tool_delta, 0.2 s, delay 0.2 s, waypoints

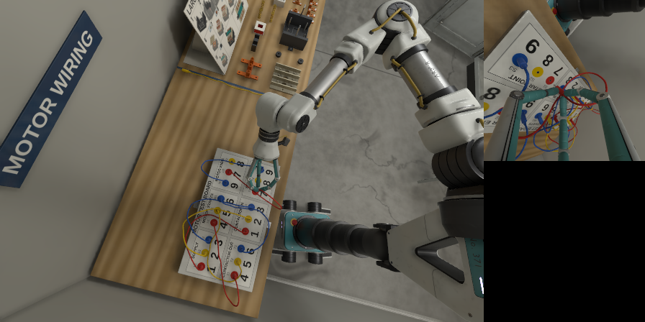R 147 738 88, 0 76 -65, 0 -65 -76, 10, tips 0 -20 200, 8 1 197, -7 1 197. Base. Camera 847, 11 96 24, 99 -12 0

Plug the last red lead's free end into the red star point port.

R499491510500500500499i486499495m514499495 B500500500
